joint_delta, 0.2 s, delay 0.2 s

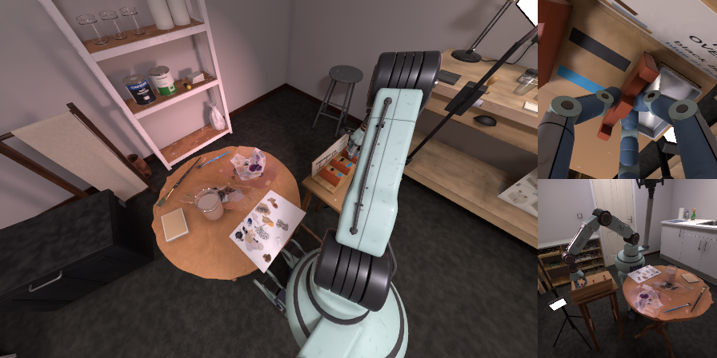R joints 70 45 84 15 51 9, 163 -538 28, 0 6 -100, 0 -100 -6, 7, tips 0 -15 147, 6 7 144, -7 7 144. Torso joints 166. Base. Head -45 55. Camera 31 158 665, 40 -40 -82, -71 -71 0

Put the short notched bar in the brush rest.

R500513491501502498493t500523487i494482492m505484493 B500500500 E500500
